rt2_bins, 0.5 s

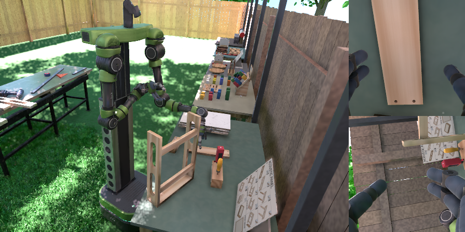R 312 13 1281, 97 -18 -13, -13 3 -99, 55, tips 0 -37 145, 12 35 146, -12 36 147. L 546 231 880, 15 13 -98, 23 -97 -9, 104, tips 0 61 146, 12 -60 147, -12 -60 147. Base. Camera 1135 -1167 1867, -46 76 -46, 84 55 6

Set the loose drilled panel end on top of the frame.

0 128 128 128 128 128 128 143 128 128 128 128 128 128 128 128 128 146 147 93 110 148 152 45 128 128 128 128 128 128 128 128 128 128 128 128
